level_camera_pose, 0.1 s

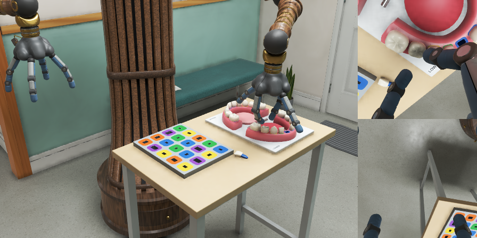R -503 457 1247, 0 100 0, 99 0 13, 195, tips 0 -110 179, 109 0 179, 0 109 179, -109 0 179. L 311 586 1220, -2 100 2, 82 0 57, 30, tips 0 25 179, 144 0 159, 0 -25 178, -145 0 159. Base. Camera 689, -1 43 90, 100 2 0
R374614562500600500599500513195t500500500i500500500m500500500r500500500 L578646555498600502582500557030t500500500i500500500m500500500r500500500 B500500500

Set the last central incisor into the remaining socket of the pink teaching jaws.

L569646547498600502577500564030i501500499r499500499
